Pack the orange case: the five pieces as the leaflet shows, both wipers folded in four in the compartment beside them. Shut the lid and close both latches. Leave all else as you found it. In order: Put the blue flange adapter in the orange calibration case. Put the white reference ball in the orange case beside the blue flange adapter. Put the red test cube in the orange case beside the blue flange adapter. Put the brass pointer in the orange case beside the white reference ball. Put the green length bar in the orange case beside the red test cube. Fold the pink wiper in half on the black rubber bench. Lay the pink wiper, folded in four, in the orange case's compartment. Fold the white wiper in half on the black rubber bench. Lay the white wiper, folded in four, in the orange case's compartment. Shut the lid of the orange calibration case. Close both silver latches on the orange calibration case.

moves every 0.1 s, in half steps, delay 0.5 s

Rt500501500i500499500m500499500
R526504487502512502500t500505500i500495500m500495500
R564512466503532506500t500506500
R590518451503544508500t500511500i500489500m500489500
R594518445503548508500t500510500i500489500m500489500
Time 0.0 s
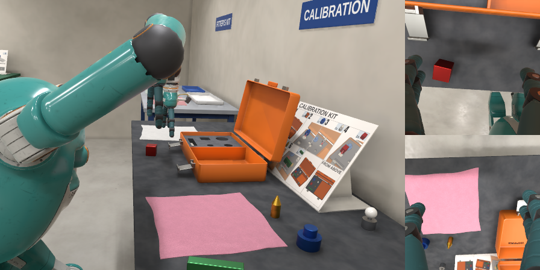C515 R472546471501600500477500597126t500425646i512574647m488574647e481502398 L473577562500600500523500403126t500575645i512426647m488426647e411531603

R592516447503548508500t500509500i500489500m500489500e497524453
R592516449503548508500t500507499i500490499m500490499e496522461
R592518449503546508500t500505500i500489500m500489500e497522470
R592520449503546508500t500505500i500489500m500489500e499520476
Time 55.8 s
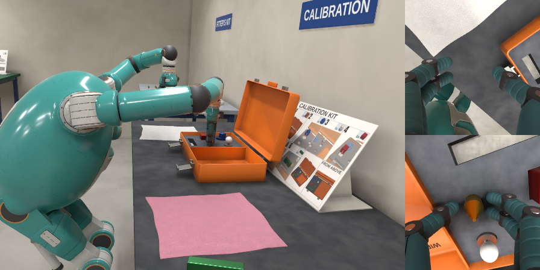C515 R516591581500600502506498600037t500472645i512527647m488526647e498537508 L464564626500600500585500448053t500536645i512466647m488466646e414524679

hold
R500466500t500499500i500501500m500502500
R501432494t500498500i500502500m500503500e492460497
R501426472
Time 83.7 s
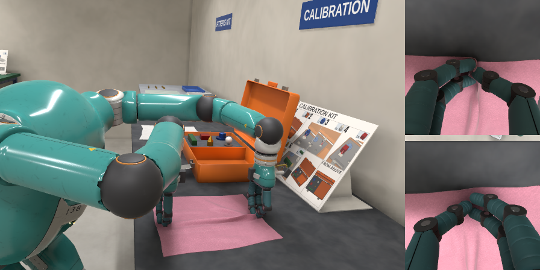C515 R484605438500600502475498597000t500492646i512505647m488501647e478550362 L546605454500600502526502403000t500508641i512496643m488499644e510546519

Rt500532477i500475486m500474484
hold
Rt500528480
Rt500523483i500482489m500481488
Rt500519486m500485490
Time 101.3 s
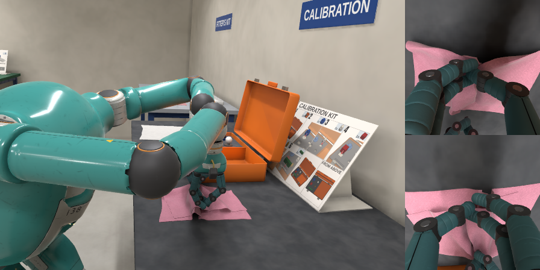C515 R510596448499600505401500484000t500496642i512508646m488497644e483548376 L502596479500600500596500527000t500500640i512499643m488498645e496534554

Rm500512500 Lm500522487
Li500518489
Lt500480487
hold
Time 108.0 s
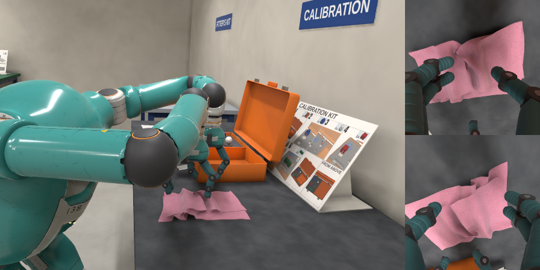C515 R497588448500600504402500521085t500448646i512551647m488551647e482543374 L510588478499600500599500490051t500535645i512467647m488466646e497532553

R483502512498548500500 L526502487500548498500t500505500
R482504516498548502500t500499500 L526504483500548498500t500507500i500493500m500493500
R482504520500546502500m500501500 L526506483500546500500
R484504522500546502500t500498500i500502500 L526506481498548500500t500506500i500493500m500494500
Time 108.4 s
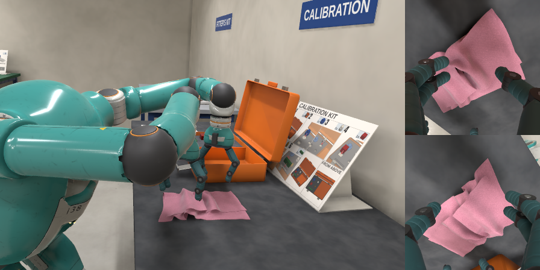C515 R492588448501600503419499558088t500447646i512551647m488552647e482540374 L518588477499600500587501451065t500542645i512460647m488459646e499534550

R484506522498546502500m500501500 L524506480498548500500
R484506522498548502500m500502500 L524506482500546498500t500506500i500493500m500494500
R484506522500548502500 L526506483500548498500
R486504517500536502500 L520504486500536500500
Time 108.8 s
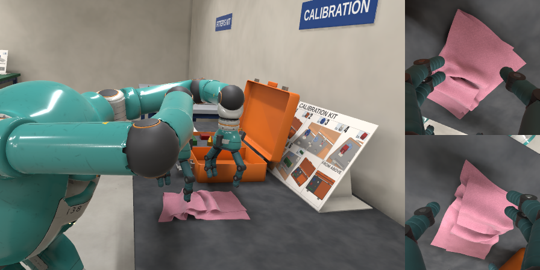C515 R489589451501600501441500581090t500446646i512553647m488553647e483539376 L523589474500600500567500426077t500548645i512454647m488454647e501535547

R493502507500516500500 L509502493500516500500
R498500502500504500500 Lt500501500
hold
hold
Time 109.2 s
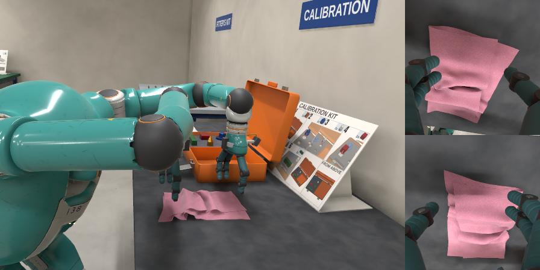C515 R484590457500600500478500597093t500444646i512554647m488554647e484538383 L529590469500600500532500405091t500554646i512446647m488447647e504538540

R505524511506506484500 L500524502500502500500
R508548521509514471500 L498550502e499514506
R506554521507512473500 L498556504502502500500
R504548517504508480500 L500548504
R503542508503504490500 L500542502
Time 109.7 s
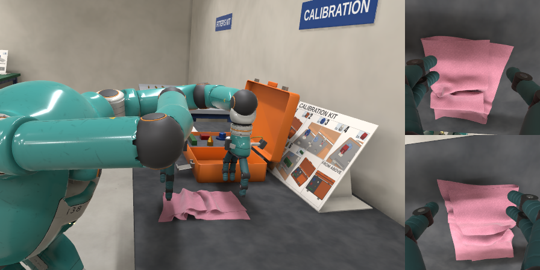C515 R484590458500600500485500599093t500444646i512554647m488555647e484538384 L530590468500600500525500403093t500556646i512445647m488446647e505539539

R502534502502502496500 L500532500
R500518498e500504500 L500516498
L500506500
R500508498 Li500501500
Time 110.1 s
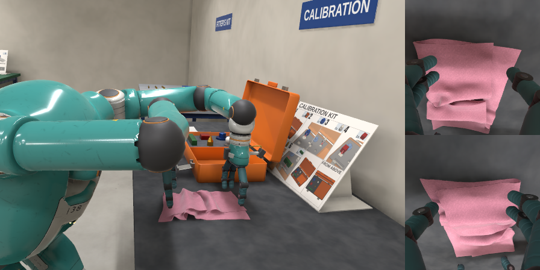C515 R485598461516599504492498600093t500444646i512554647m488555647e485540385 L530598469500600501524501403093t500556646i512445647m488446647e505541540

hold
R498508498
R496508498 L508506503
R492508497 L516506506i500502500
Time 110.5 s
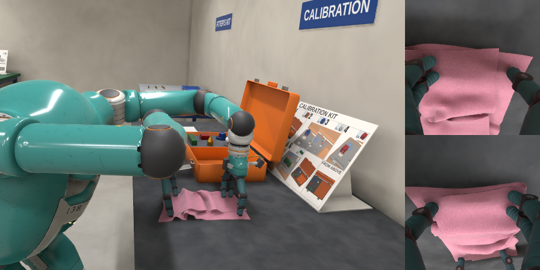C515 R486604462521598504494497600093t500444646i512554647m488555647e485543387 L530605469500600501524501403094t500556646i512444647m488445647e505545539

R490508497 L521506506
R488506497i500501500 L523508506m500499500
R488506497t500499500 L525506507
R488506497i500500499 L523506506
R488508497 L523508506i500502501
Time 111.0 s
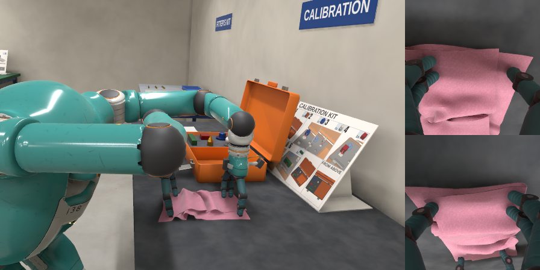C515 R486604462522598504494497600093t500444646i512555647m488555647e485543387 L530605469500600501524501403094t500556645i512444646m488445647e505545539

R488506497 L523508506i500502501
R490506497 L523506506m500501501
R490506497 L525508507
R488506497i500500501 L525508507m500502500
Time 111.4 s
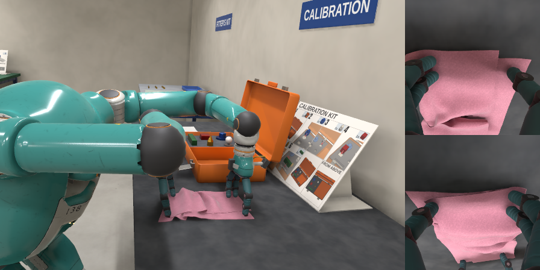C515 R484604462522598504494497600094t500444646i512555647m488555647e485543387 L534605470500600501524501403094t500556645i512444646m488445646e505545539

R490506497t500501500 L523508508m500503500
R494506497
Lm500501500
L506508503
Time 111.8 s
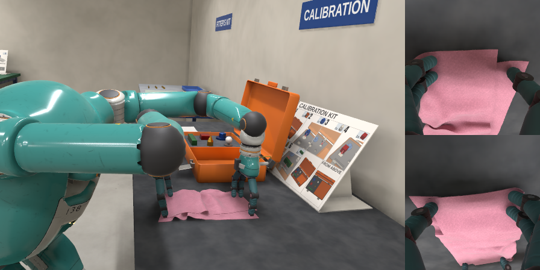C515 R482604462522598504493497600094t500443645i512555646m488555647e485543387 L539605471499600501524501403094t500556645i512445647m488444646e506546537

Lm500499500
hold
hold
R498482498t500504501i500498500m500499500 L504482502t500499500m500501500
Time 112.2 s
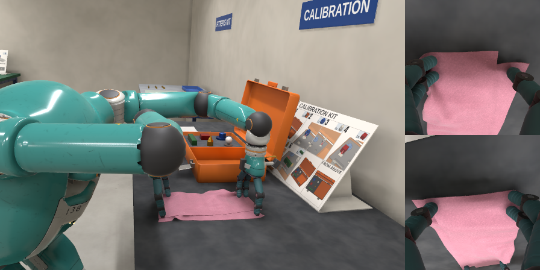C515 R480604461522598504493497600094t500444645i512555647m488555647e485543387 L542605471500600501524501403093t500556645i512445647m488446646e506546537

R500456498502500502500t500510501i500494500m500494500 L504456504t500497500i500503500m500503500
R506440497502490502500t500519500i500486500m500486500 L498436504498492500500t500491501i500506501m500508501
R511440493500480502500t500521499i500484500m500484500 L489434505500482500500t500482500i500513500m500514500
R519454490500468504500t500496500i500501500m500501500 L481450508500472500500t500499500i500502500m500503500
R523470488497458506500t500490500i500505500m500505500 L479470510500462500500t500492500i500508500m500508500
R528482487497454506500 L479482512500458502500t500506500i500497500m500496500e492482519
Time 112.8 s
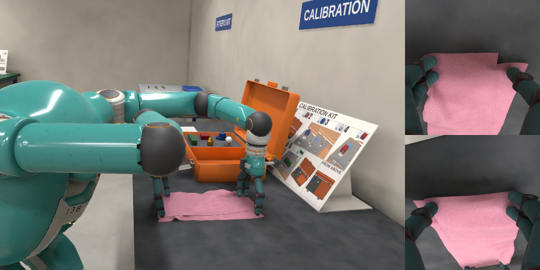C515 R480603461521598504493497600093t500444645i512555647m488555647e485542387 L543604472500600501524501403093t500556645i512446647m488445646e506545537

R528486487498452504500t500498499i500501499m500500499 L477486512500458502500t500502500i500500499m500499500
R526488487498452504500t500503500i500496500m500496500 L475488511500458500500t500503499
R526490487496452504500i500497500m500498500 L475490511500458500500t500499500i500501500m500501500
R528490487496452504500t500507500i500496500m500496500 L475488511500458500500t500495500i500504500m500504500
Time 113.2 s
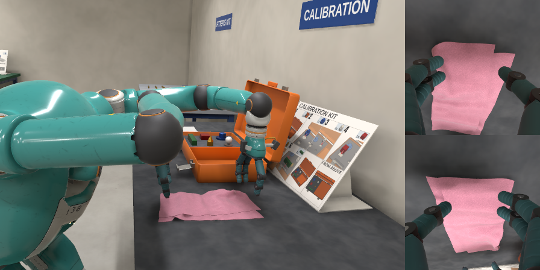C515 R483590459517598508475497597069t500458646i512544647m488544647e483536381 L540590473500600501540500408074t500545646i512454647m488455647e504539540

R531490489496452504500t500514499i500491500m500491500 L473490511500458500500t500497500i500503500m500503500
R533492491496454502500t500499500i500499500m500499500e500496502 L471492509500458500500t500494500i500505500m500504500
R535494494496452502500t500509499i500490499m500490499 L467492507500458502500t500485498i500512499m500511499
R537494494494452501500t500496500i500501500m500501500 L465494504500458502500t500497500i500503500m500503500
